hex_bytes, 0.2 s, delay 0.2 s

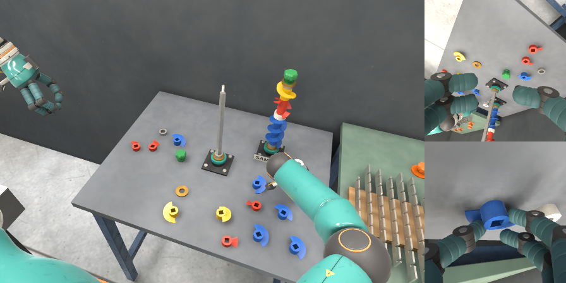R 304 735 533, 50 78 37, -36 -20 91, 17, tips 0 -18 145, 12 21 147, -12 12 145. L -381 484 578, 49 87 -7, -18 18 97, 32, tips 0 25 130, 12 -24 131, -12 -24 130. Base. Camera 763, 2 72 69, 100 -3 0

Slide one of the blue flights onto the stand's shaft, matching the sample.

79682E762800800800FBB800800800800800800800800800800800800800800800BD6800800800800800800800800800800800800
